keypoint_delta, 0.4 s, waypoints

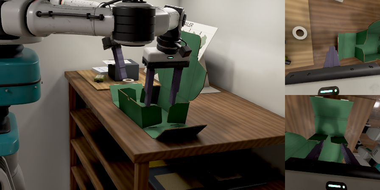R 65 345 1150, -8 98 20, -94 0 -34, 69. L -63 355 1505, 26 94 -23, 48 -33 -81, 0. Base. Camera 430, 1 27 96, 100 -3 0

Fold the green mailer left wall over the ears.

R494518497492499495508500502 L502545474516493500516495499 B500500500
